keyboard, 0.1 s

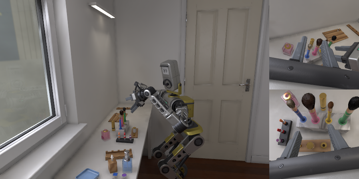R -37 486 1439, -67 74 -8, -12 0 99, 59. L -50 343 1290, -68 36 64, 69 0 73, 32. Base. Camera 678, -1 21 98, 100 3 0

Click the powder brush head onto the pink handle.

R> d4 r3 z21
